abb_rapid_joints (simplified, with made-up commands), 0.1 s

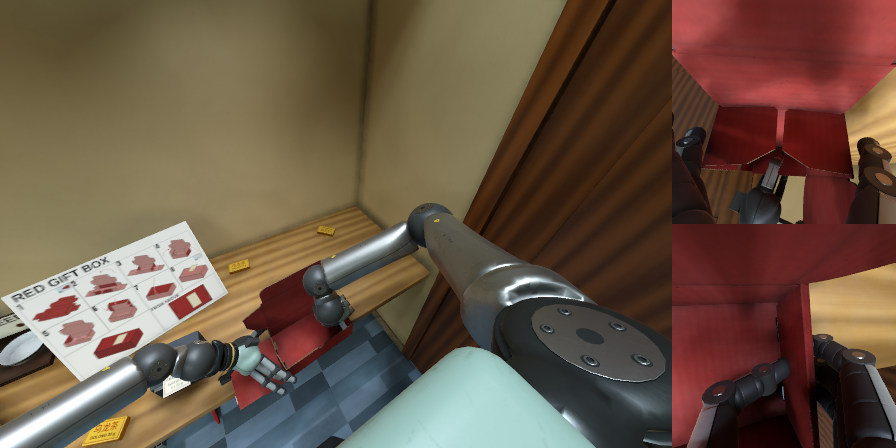R joints 68 37 -107 107 -78 -48 -110, 454 -247 809, 30 -29 -91, 4 -95 32, 1, tips 0 -2 136, 23 18 146, 0 17 145, -23 15 145. L joints 59 34 -98 96 -31 -3 -41, 445 -34 819, 2 -67 -74, 100 3 0, 126, tips 0 85 140, 23 -102 129, 0 -86 141, -23 -102 129. Torso joints 813. Base. Camera 122 -41 1548, 65 -39 -66, -52 -86 0
T_ROB_R: MoveAbsJ [68.3,36.8,-107.5,106.9,-77.8,-47.7,-110.2], v10, fine, tool0;
T_ROB_R: g_MoveTo 0.6;
T_ROB_R: Set_thumb [0.0,-1.8,135.6];
T_ROB_R: Set_index [23.0,18.2,145.7];
T_ROB_R: Set_middle [0.0,16.5,145.4];
T_ROB_R: Set_ring [-23.0,14.9,144.9];
T_ROB_L: MoveAbsJ [58.5,34.2,-98.1,96.0,-30.7,-2.7,-40.6], v10, fine, tool0;
T_ROB_L: g_MoveTo 126.1;
T_ROB_L: Set_thumb [0.0,85.0,139.8];
T_ROB_L: Set_index [23.0,-102.3,128.8];
T_ROB_L: Set_middle [0.0,-85.6,141.1];
T_ROB_L: Set_ring [-23.0,-102.1,128.8];
Set_torso [812.9];
Set_base [0.0,0.0,0.0];

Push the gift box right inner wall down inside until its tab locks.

T_ROB_R: MoveAbsJ [67.9,35.0,-109.5,103.8,-76.4,-47.7,-111.0], v150, fine, tool0;
T_ROB_R: g_MoveTo 0.0;
T_ROB_R: Set_thumb [0.0,10.1,131.1];
T_ROB_R: Set_index [23.0,1.7,139.6];
T_ROB_R: Set_middle [0.0,1.2,140.0];
T_ROB_R: Set_ring [-23.0,0.6,139.4];
T_ROB_L: MoveAbsJ [58.6,34.0,-98.0,95.8,-30.8,-2.6,-40.5], v10, fine, tool0;
T_ROB_L: Set_thumb [0.0,85.5,139.7];
T_ROB_L: Set_index [23.0,-102.6,128.5];
T_ROB_L: Set_middle [0.0,-86.5,141.2];
Set_base [0.0,-0.1,0.0];
